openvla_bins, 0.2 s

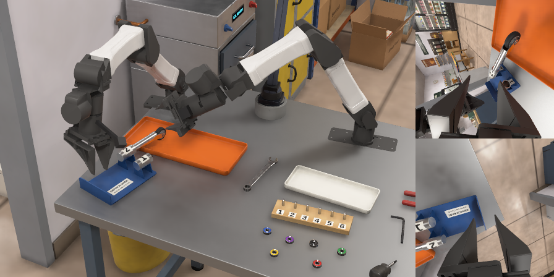R -277 75 1775, -13 89 43, -64 26 -72, 40. L -121 -59 1922, -86 36 37, 44 88 17, 58. Camera 1190, -1 -82 -57

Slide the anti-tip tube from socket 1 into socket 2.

129 127 128 129 128 128 135 129 127 128 128 129 128 199
